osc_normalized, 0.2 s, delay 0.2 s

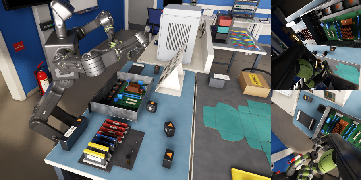R 409 -132 337, -55 81 -21, 55 16 -82, 36, tips 15 21 124, 23 72 125, 6 72 126, -10 40 66, -21 39 59. L 394 -113 335, 79 -51 -34, 58 48 66, 0, tips 15 -35 125, 16 -56 125, 6 -45 62, -10 -42 56, -22 -42 51. Base. Camera 225 -1188 745, 19 81 -56, 98 -21 3

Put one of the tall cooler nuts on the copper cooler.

[0.000, 0.000, 0.000, 0.000, 0.000, 0.000, 0.43, 0.000, 0.013, 0.000, 0.000, -0.013, 0.000, 0.000, -0.021, -0.003, 0.000, 0.000, 0.000, 0.000, 0.000, 0.000, 0.000, 0.000, 0.000, 0.000, 0.000, 0.000, 1.00, 0.000, 0.000, 0.000, 0.000, 0.000, 0.000, 0.000, 0.000, 0.000, 0.000, 0.000, 0.000, 0.000, 0.000, 0.000, 0.000, 0.000, 0.000]
